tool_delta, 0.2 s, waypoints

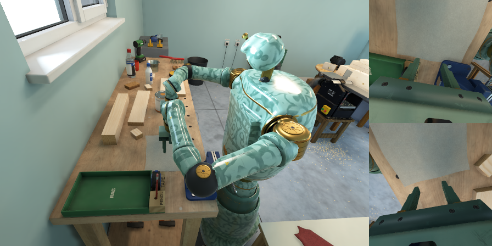R -31 580 794, 1 100 0, -100 1 -9, 56. L -14 577 581, 0 100 1, 100 -1 9, 55. Base. Camera 684, 4 59 81, 100 -7 0

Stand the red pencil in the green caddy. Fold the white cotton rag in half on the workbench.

R501502514500500497500 L504502515500500498500 B500500500
